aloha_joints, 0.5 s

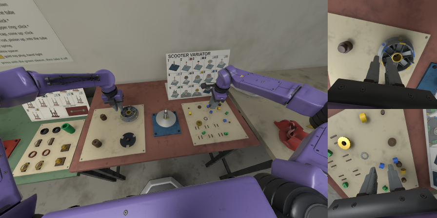R joints 114 65 56 98 71 92 -77, 510 -366 79, 0 0 -100, 98 -19 0, 28. L joints 125 23 35 87 -31 -69 -125, 563 188 84, 0 1 -100, 0 -100 -1, 18. Torso joints 702. Base. Head -9 53. Camera 124 -11 605, 60 -9 -80, -15 -99 0
[2.177, 0.400, 0.611, 1.512, -0.542, -1.211, -2.179, 0.19, 1.995, 1.130, 0.979, 1.706, 1.239, 1.612, -1.349, 0.29, 0.702, 0.000, 0.000, 0.000, -0.150, 0.919]

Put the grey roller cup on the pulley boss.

[2.109, 0.390, 0.598, 1.499, -0.589, -1.133, -2.198, 0.19, 1.996, 1.131, 0.979, 1.707, 1.239, 1.612, -1.349, 0.29, 0.702, 0.000, 0.000, 0.000, -0.150, 0.919]
